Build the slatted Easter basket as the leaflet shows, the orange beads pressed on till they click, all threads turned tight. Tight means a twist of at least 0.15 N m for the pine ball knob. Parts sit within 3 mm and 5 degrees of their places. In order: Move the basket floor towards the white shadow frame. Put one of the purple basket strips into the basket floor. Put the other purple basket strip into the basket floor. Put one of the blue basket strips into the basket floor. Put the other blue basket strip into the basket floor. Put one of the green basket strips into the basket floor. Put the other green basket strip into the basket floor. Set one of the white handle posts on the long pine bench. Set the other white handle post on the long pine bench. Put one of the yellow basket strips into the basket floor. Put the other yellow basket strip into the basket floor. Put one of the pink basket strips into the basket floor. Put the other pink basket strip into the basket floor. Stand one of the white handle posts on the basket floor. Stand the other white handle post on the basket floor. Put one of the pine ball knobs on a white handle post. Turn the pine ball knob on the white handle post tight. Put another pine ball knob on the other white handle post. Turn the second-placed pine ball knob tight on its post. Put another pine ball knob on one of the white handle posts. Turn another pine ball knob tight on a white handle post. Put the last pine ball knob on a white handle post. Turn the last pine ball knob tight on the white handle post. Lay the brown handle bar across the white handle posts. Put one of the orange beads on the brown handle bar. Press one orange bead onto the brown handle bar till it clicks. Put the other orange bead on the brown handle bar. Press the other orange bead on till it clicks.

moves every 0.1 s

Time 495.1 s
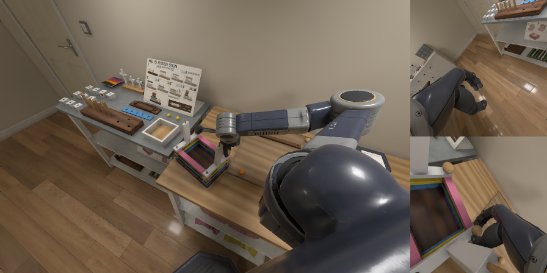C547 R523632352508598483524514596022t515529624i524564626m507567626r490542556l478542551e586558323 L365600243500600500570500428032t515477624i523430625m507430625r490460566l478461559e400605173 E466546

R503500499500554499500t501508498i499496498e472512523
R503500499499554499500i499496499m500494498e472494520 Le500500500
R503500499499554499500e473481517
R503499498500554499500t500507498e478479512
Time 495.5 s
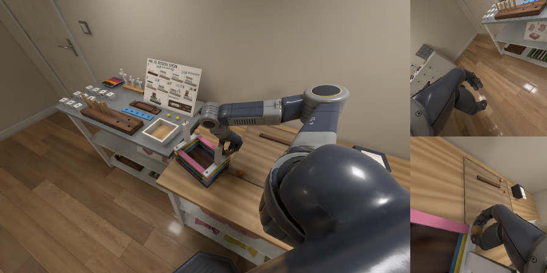C547 R524633353493598481587515547022t516529624i524564625m506566626r490543556l478542551e575557332 L365600243500600500570500428032t515477624i523430625m507430625r490460566l478461559e400605173 E466546

R503499498500554500500e484480507
R502499498499538500500e489485504
R501499499499516500500t500509498
Rt500508499m500495498
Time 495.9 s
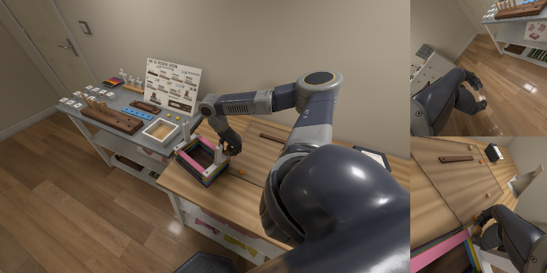C547 R524633353484598489598514485022t516528624i524564625m506566626r490543556l478542551e570551334 L365600243500600500570500428032t515477624i523430625m507430625r490460566l478461559e400605173 E466546

hold
Rt500507499i500497499
Rt500503499i500499499m500498499
R500500499500499500500t500500499i500501500m500501500
Rt500498500i500502500m500502500
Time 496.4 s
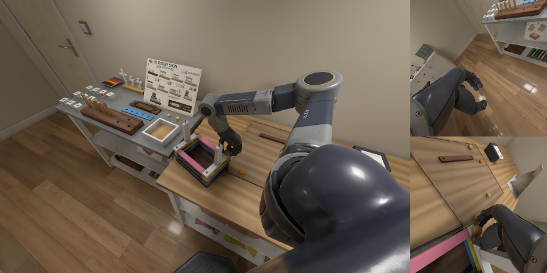C547 R524633353484598488598514485024t515527624i524565625m506568626r490543556l478542551e570551334 L365600243500600500570500428032t515477624i523430625m507430625r490460566l478461559e400605173 E466546

R500499499500498500500t500497500i500503500m500503500
R500499499501483500500t500497500
R500500500501462500500t500499500e501489498
R499500500500450500500i500502500r500499502l500499501
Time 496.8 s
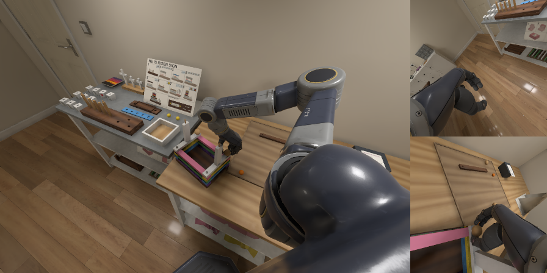C547 R524633353489598484596514523029t515525624i524568625m506570626r490543556l478542551e570549333 L365600243500600500570500428032t515477624i523430625m507430625r490460566l478461559e400605173 E466546

R498499499500447500500r500499504l501498505
R499499498501447500500m500499499r501497505l500499504e518496489
R499499498501446501500t500499500r500499506l501498504
R499499498500446501500l501498503
